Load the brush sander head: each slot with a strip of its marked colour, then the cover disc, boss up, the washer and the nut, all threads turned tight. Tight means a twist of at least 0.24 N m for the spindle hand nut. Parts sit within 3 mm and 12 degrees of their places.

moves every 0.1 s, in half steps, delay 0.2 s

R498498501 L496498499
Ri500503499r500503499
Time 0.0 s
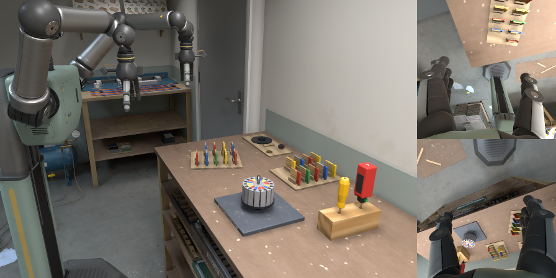C521 R427577554501600500492500600126t500425645i523574647m500574647r477574647e386503487 L473576651500600500509500400126t500576645i523426647m500426647r477426647e397511657

Ri500511495r500511495
Ri500517491r500517491 L498500501
Ri500519489r500519489
Ri500517489r500517489
Ri500512491r500512491
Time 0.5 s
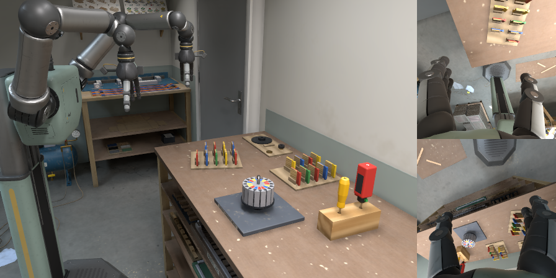C521 R427577554500600500492500600126t500425645i523591638m500574647r477591638e386503487 L473576651500600500509500400126t500576645i523426647m500426647r477426647e397511657

R496500499i500509493r500509493
hold
hold
hold
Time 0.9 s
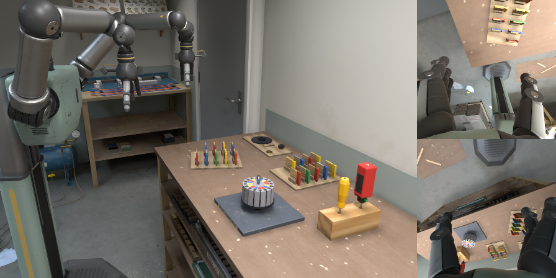C521 R426577554500600500492500600126t500424645i523603629m500574647r477603629e386503487 L473576651500600500509500400126t500576645i523426647m500426647r477426647e397511657

R498500501
R499500503503498501500
R499502504503496503500
R500504506506496504500
R499506509508496504500e520516491
R499506509508494506500e526520489
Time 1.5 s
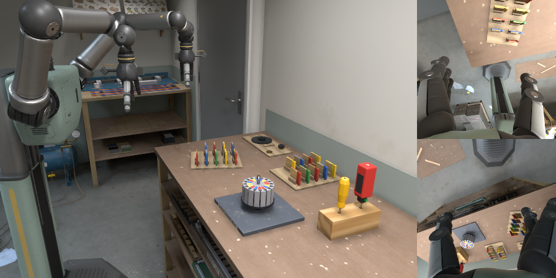C521 R427578555498600502490498599126t500424645i523603629m500574647r477603629e387504486 L473576652500600500509500400126t500576645i523426647m500426647r477426647e397511657

R501506508508492506500e526522489
R501508510511492507500e528524489
R500510513513492508500e529528486
R503510514515490508500e530532484
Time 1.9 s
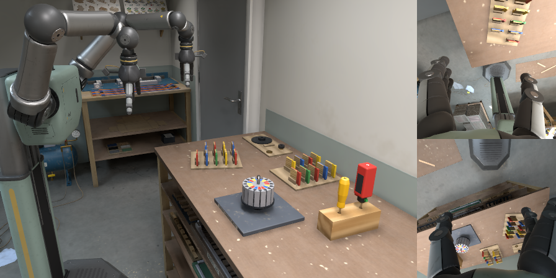C521 R427579557494600508485491599126t500424645i523603629m500574647r477603629e392508483 L473576651500600500509500400126t500576645i523426647m500426647r477426647e397511657

R504510513516490509500e530536484
R504512511518490511500e532540481
R506512511518490511500e533544478
R508512510520492510500e532548477
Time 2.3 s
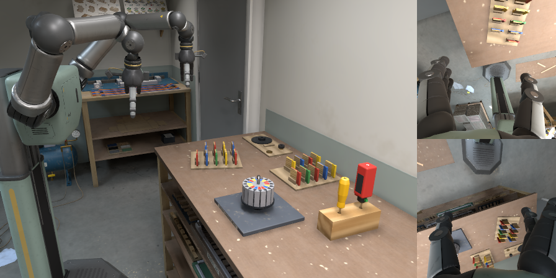C521 R428582560485597520479477595126t500424645i523603629m500574647r477603629e398516479 L473576652500600500509500400126t500576645i523426647m500426647r477426647e397511657

R508514510522492509500e530552475
R509514508522492509500e529558473
R512514504524494509500e525560473
R515516501527494510500e522564472
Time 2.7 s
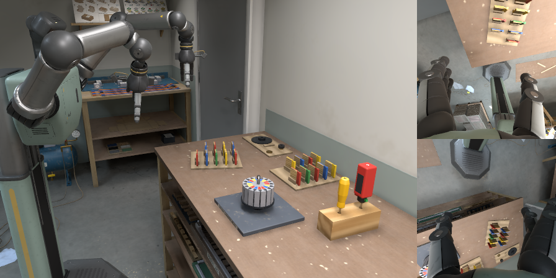C521 R430585562477592532475463590126t500424645i523603629m500574647r477603629e404527473 L473576651500600500509500400126t500576645i523426647m500426647r477426647e397511657

R518516496527496510500e518566471
R518520492526498508500e513568470
R521522489526500508500e509570470
R522524484528502508500e504574469
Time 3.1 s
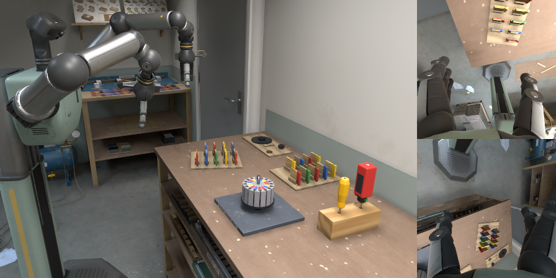C521 R435589562469581549476443579126t500424645i523603629m500574647r477603629e408541466 L473576651500600500509500400126t500576645i523426647m500426647r477426647e397511657

R525526479527504506500e497574467
R527530472527506504500e489570468
R527534466525508504500e483566468
R528538457524510503500e477566468
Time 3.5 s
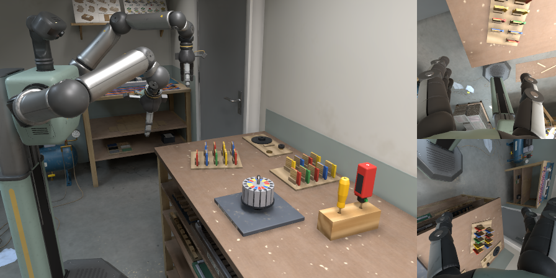C521 R440595558466568565481427566126t500424645i523603629m500574647r477603629e406557459 L473576651500600500509500400126t500576645i523426647m500426647r477426647e397511657

R526540451522512501500e472564467
R526546445520514502500e468558468
R524552439517516501500e461552471
R520554432515518499500e456546468
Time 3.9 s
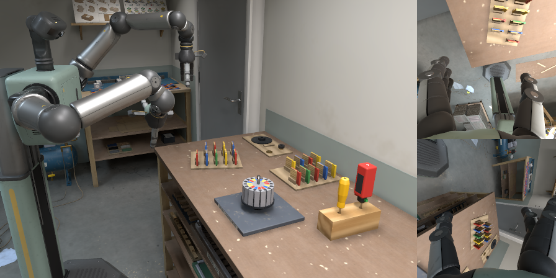C521 R446602549470557577487418555126t500424645i523603629m500574647r477603629e400571451 L473576651500600500509500400126t500576645i523426647m500426647r477426647e397511657

R515556425510520499500e451544472
R511556418508520497500e447536475
R505558414505520496500e447526473
R501560409501520496500e446514476
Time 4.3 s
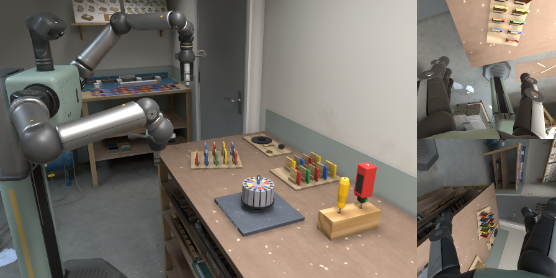C521 R452616531483548586495412548126t500424645i523603629m500574647r477603629e388580444 L473576651500600500509500400126t500576645i523426647m500426647r477426647e397511657

R494558405498518494500e445506480
R488556401494518496500e447500482
R481552399492518494500e446494482
R478548396487516494500e449484487
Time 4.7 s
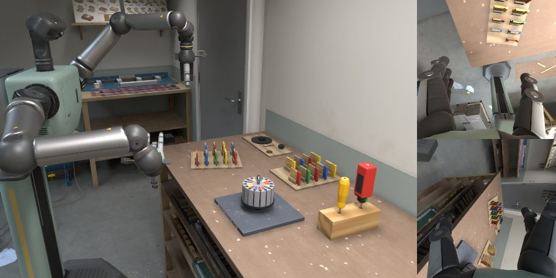C521 R452628512496548588498412548126t500424645i523603629m500574647r477603629e375581439 L473576651500600500509500400126t500576645i523426647m500426647r477426647e397511657

R473544393484514495500e456478489
R470536396484512495500
R466530398481510494500
R464524400477508495500e466464494
